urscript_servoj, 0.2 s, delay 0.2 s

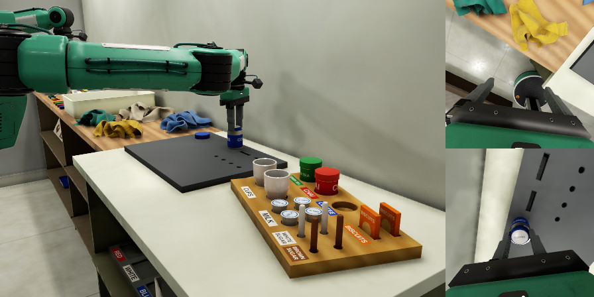R joints 84 37 -84 68 -95 90 -65, 733 -303 92, 0 0 -100, -99 -10 0, 40. L joints 106 58 -92 113 102 -97 56, 517 288 241, 0 0 -100, 0 -100 0, 110. Torso joints 577. Base. Camera -272 -1045 378, 75 60 -28, 62 -79 -2
servoj([1.4646, 0.6463, -1.4695, 1.1858, -1.6664, 1.5684, -1.1395]) # right
rq_move(162) # right
servoj([1.8535, 1.0151, -1.6087, 1.9753, 1.7871, -1.6960, 0.9711]) # left
rq_move(0) # left
set_torso([0.577])
set_base([0.000, 0.000, 0.0000])

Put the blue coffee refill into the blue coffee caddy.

servoj([1.4628, 0.6453, -1.4698, 1.1816, -1.6668, 1.5659, -1.1380]) # right
rq_move(169) # right
servoj([1.8532, 1.0142, -1.6090, 1.9739, 1.7870, -1.6961, 0.9706]) # left
set_base([0.000, 0.000, -0.0003])
